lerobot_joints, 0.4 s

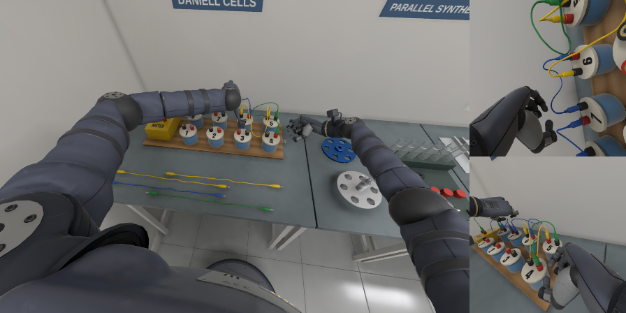R joints 62 12 -62 36 115 -54 -17, 672 -1 115, -36 66 -66, 88 48 1, 9, tips 18 30 106, 18 64 107, 7 44 74, -10 41 66, -21 39 59. L joints 75 37 -91 79 14 -65 24, 725 313 176, 31 76 -57, -92 38 0, 9, tips 17 -30 106, 18 -64 108, 7 -44 75, -10 -40 66, -21 -40 59. Torso joints 792. Base. Camera 119 26 645, 56 21 -80, 35 -94 0
{"right_j1.pos": 62.3, "right_j2.pos": 12.0, "right_j3.pos": -62.3, "right_j4.pos": 35.7, "right_j5.pos": 115.2, "right_j6.pos": -53.6, "right_j7.pos": -17.1, "right_grip.pos": 10, "right_thumb_x.pos": 17.8, "right_thumb_y.pos": 29.9, "right_thumb_z.pos": 106.1, "right_index_x.pos": 17.7, "right_index_y.pos": 64.1, "right_index_z.pos": 107.4, "right_middle_x.pos": 6.6, "right_middle_y.pos": 43.9, "right_middle_z.pos": 73.7, "right_ring_x.pos": -9.8, "right_ring_y.pos": 40.6, "right_ring_z.pos": 65.8, "right_little_x.pos": -21.0, "right_little_y.pos": 39.4, "right_little_z.pos": 59.5, "left_j1.pos": 74.5, "left_j2.pos": 36.5, "left_j3.pos": -90.7, "left_j4.pos": 78.6, "left_j5.pos": 13.8, "left_j6.pos": -65.4, "left_j7.pos": 24.2, "left_grip.pos": 10, "left_thumb_x.pos": 17.3, "left_thumb_y.pos": -29.8, "left_thumb_z.pos": 106.2, "left_index_x.pos": 17.5, "left_index_y.pos": -64.1, "left_index_z.pos": 108.1, "left_middle_x.pos": 6.6, "left_middle_y.pos": -43.8, "left_middle_z.pos": 74.6, "left_ring_x.pos": -9.7, "left_ring_y.pos": -40.1, "left_ring_z.pos": 65.9, "left_little_x.pos": -21.4, "left_little_y.pos": -39.6, "left_little_z.pos": 59.4, "t1.pos": 792.2, "forward.pos": 0.0, "left.pos": 0.0, "turn_left.pos": 0.0}

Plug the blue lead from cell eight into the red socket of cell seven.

{"right_j1.pos": 62.3, "right_j2.pos": 12.0, "right_j3.pos": -62.3, "right_j4.pos": 35.7, "right_j5.pos": 115.2, "right_j6.pos": -53.6, "right_j7.pos": -17.1, "right_grip.pos": 10, "right_thumb_x.pos": 17.7, "right_thumb_y.pos": 29.8, "right_thumb_z.pos": 106.0, "right_index_x.pos": 18.1, "right_index_y.pos": 64.6, "right_index_z.pos": 107.3, "right_middle_x.pos": 6.6, "right_middle_y.pos": 43.9, "right_middle_z.pos": 73.8, "right_ring_x.pos": -9.9, "right_ring_y.pos": 40.6, "right_ring_z.pos": 65.9, "right_little_x.pos": -20.7, "right_little_y.pos": 39.5, "right_little_z.pos": 59.6, "left_j1.pos": 72.5, "left_j2.pos": 37.6, "left_j3.pos": -93.6, "left_j4.pos": 79.8, "left_j5.pos": 5.0, "left_j6.pos": -61.5, "left_j7.pos": 25.1, "left_grip.pos": 10, "left_thumb_x.pos": 17.3, "left_thumb_y.pos": -29.6, "left_thumb_z.pos": 106.0, "left_index_x.pos": 17.3, "left_index_y.pos": -63.5, "left_index_z.pos": 107.8, "left_middle_x.pos": 6.6, "left_middle_y.pos": -43.9, "left_middle_z.pos": 74.7, "left_ring_x.pos": -9.8, "left_ring_y.pos": -40.6, "left_ring_z.pos": 66.0, "left_little_x.pos": -21.3, "left_little_y.pos": -39.6, "left_little_z.pos": 59.5, "t1.pos": 792.2, "forward.pos": 0.0, "left.pos": 0.0, "turn_left.pos": 0.0}
